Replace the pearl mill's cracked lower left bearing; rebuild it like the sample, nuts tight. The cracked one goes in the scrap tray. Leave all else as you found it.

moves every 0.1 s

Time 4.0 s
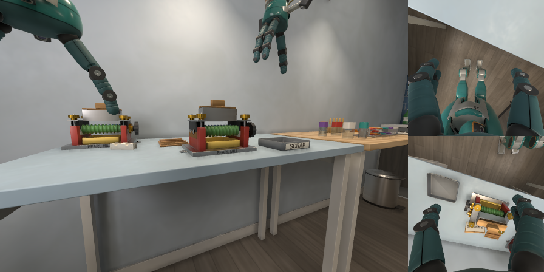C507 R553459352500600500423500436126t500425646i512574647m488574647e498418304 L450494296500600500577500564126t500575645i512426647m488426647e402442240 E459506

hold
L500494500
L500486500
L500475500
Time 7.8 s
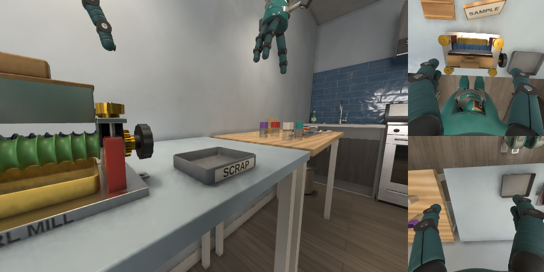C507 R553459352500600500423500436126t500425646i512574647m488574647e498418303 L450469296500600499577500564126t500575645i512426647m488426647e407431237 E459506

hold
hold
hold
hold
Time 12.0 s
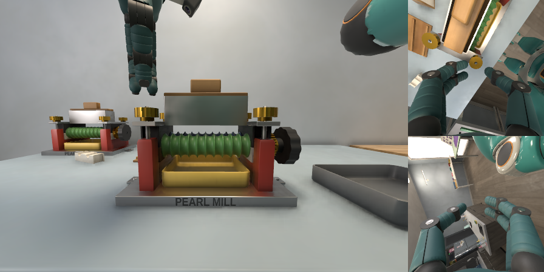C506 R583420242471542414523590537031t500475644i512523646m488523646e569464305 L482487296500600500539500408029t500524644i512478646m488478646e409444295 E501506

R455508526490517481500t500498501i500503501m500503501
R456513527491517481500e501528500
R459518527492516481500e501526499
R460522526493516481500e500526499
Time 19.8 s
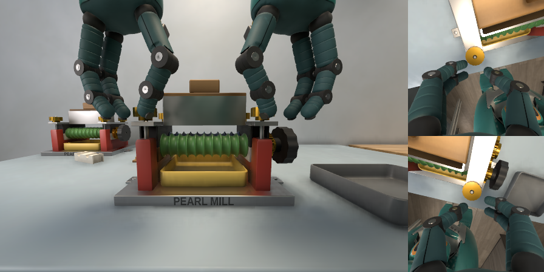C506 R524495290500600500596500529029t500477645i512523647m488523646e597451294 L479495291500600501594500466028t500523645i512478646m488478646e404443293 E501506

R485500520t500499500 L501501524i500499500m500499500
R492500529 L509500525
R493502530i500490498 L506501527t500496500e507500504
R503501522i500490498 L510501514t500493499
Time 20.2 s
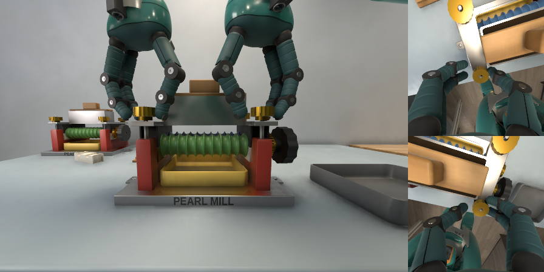C506 R520495299500600500596500529033t500476645i512525647m488528647e592452297 L480496301500600500594500466034t500528646i512477646m488477646e406445294 E501506

R516500511i500497499m500495499 L519500497t500493499
R518499494m500496499e520498490 L514499482t500498499
R513500481i500502501e513496492 L502499473
R512500475e514495491 L495500468t500501500
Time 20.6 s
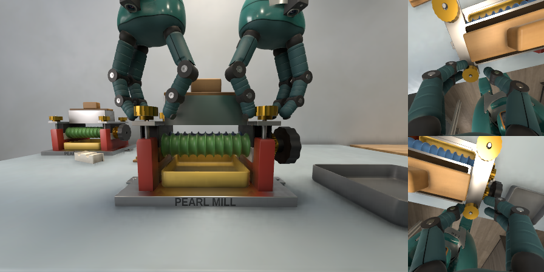C506 R525495299499600500596501529035t500470646i512522646m488523646e598452293 L485495296500600500594501466032t500523645i512476647m488472647e411443296 E501506

R515501475t500506499 L495500469m500507499
R500500479t500508498m500500501 L487499488i500507499m500502500
R480500485t500505499 L478500510i500508499
R476500503t500501500 L485501522i500503499
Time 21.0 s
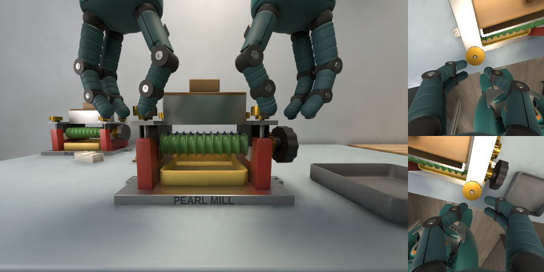C506 R524495290500600500596500529029t500477645i512523647m488523647e597450294 L479495291500600501594500466029t500523645i512477647m488477647e404443293 E501506

R485500520 L501500524i500501500
R492500529t500499500i500496499m500500499 L509500525i500499500
R493501530t500499500i500490498 L506501527e508499504
R503501522i500491498 L510501514t500494499e513497506
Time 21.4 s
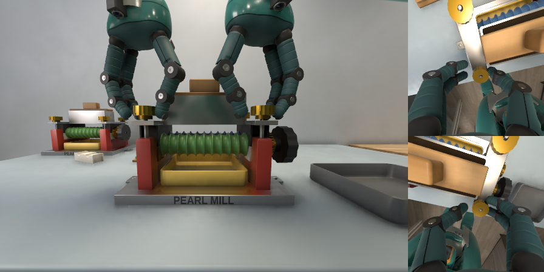C506 R520495299500600500596500529033t500477645i512525647m488527647e592452296 L480495301500600500594500466034t500528646i512478646m488477647e406445295 E501506

R515500511i500497499m500495499 L519499498t500494499
R518500494i500501500 L514499482t500498500
R513500481i500501500 L501499473
R512500476 L495500468t500501500
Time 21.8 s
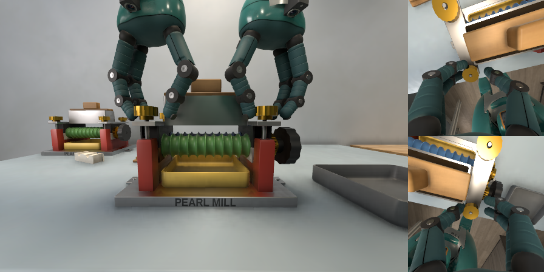C506 R525495298499600500596501529035t500470646i512522646m488523646e598452293 L485495296500600500594501466033t500523645i512476647m488472648e411443296 E501506

R515500476t500506499 L495500470m500507499
R500500479t500508498 L487500488i500507499m500502499
R480500485t500506499 L478500510i500508499m500501500
R475500503t500501500 L485501522i500503500
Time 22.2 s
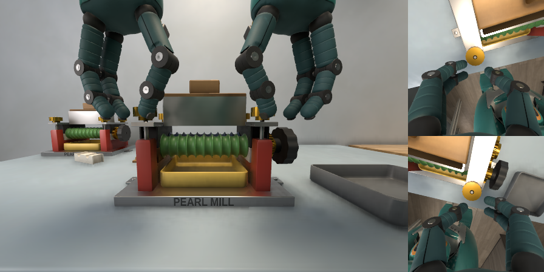C506 R524495290500600500596500529028t500477645i512522646m488522646e597451294 L479495291500600500594500466030t500524645i512477647m488478646e404444293 E501506

R485500520e487499506 L501500524i500501500e504502503
R492500528m500501500 L509500525i500499500e508500505
R493501529t500499500i500490498 L506500526t500495499
R503500522i500491499 L510501513t500493499
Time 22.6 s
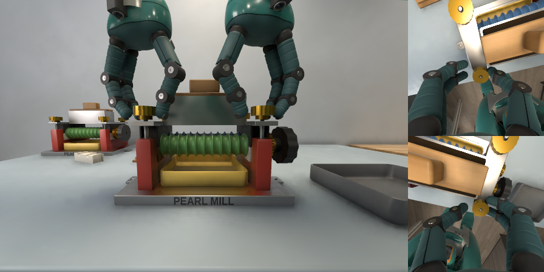C506 R520495299500600500596500529032t500477645i512525647m488528647e592451296 L480495301500600500594500466034t500528646i512478647m488477647e406445294 E501506

R515500512i500497500m500495499 L518500497t500493499
R518500495i500500501 L514499482t500498500
R513500481i500502500m500498500 L502499473t500501500
R513500475 L496500468
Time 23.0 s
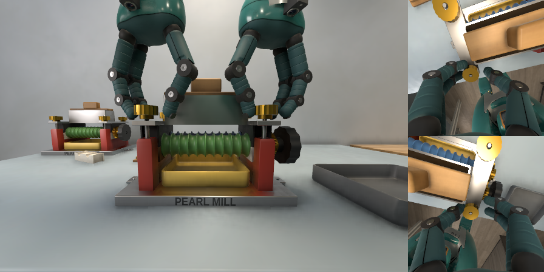C506 R525494299499600500596501529035t500471646i512522647m488523646e598452293 L485495296500600500594500466032t500523645i512475647m488472648e411444296 E501506

R516500475t500506499i500501500 L495500470m500507498
R500500479t500507499 L487500488i500507498m500502499
R479500485t500505499 L478500510i500508498e477501487
R475500503t500501500 L484501522i500503499e487502493
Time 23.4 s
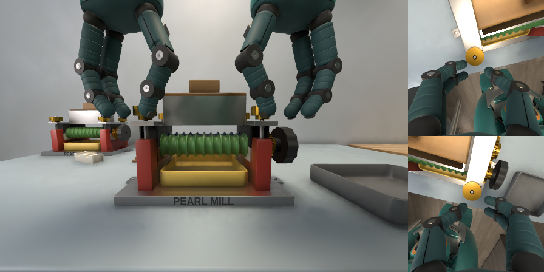C506 R524495290500600500596500529029t500477645i512523647m488523646e597451294 L479495291500600500594501466030t500524645i512477646m488478646e404443293 E501506

R486500518 L501500522i500500501e504504504
R496500517t500499500i500496499 L509500515i500499501
R498501509i500490498 Lt500496499
Ri500490498 Lt500495499
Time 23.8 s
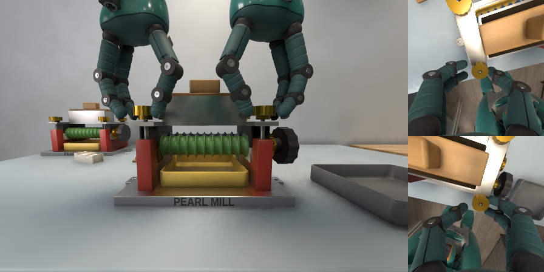C506 R521495295500600500596500529032t500476645i512529648m488523646e593451295 L480495297500600500594500466034t500528646i512477647m488478646e405444294 E501506

Ri500490498 Lt500494499
Ri500489498 Lt500492499
R497500504i500488497 L498501504t500491498
R493500515i500487497 L498500514t500491498
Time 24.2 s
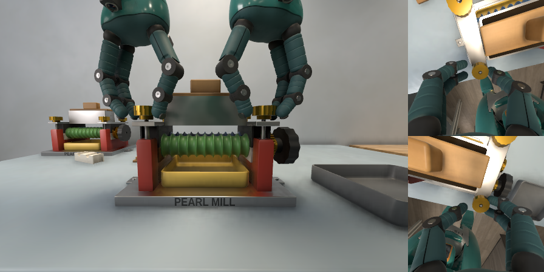C506 R521495296500600500596500529032t500476645i512528648m488523647e593451296 L480495298500600500594500466034t500528646i512477647m488478646e406445294 E501506

R495500521i500487497 L502500517t500490498
R508500518i500490497 L513501508t500489498
R518500507i500501500m500493498 L518501493t500491498
R516500490i500506501m500497499 L510500479t500498499
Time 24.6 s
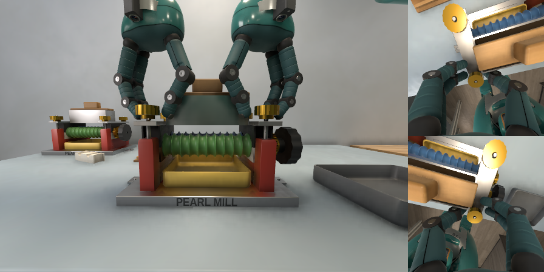C506 R524495302500600500596500529027t500476645i512516644m488523647e596453294 L485495300500600500594500466025t500519645i512477647m488477646e411445296 E501506

R511499479i500507502e512495492 L499499471t500504501
R514500474e516493489 L495499467t500506501
R512500476t500507499e512495492 L493499474i500504499m500505499e492493493
R493500480t500508499 L484499495i500508498m500502500
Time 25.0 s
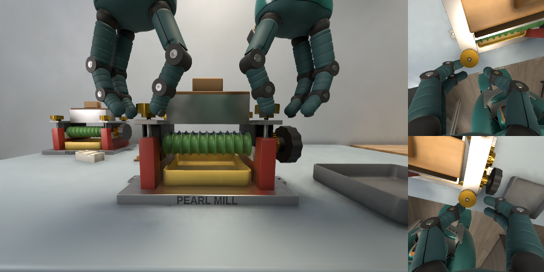C506 R528494293500600500596500529032t500474646i512522646m488522646e602450291 L483495289500600501594500466031t500523645i512473648m488477646e409442295 E501506

R477500490t500504499 L479500515i500506498
R478501509t500501500 L489502523i500502499m500500501
R488500523t500499500 L504500524m500499500
R491500529 L508499527i500499501
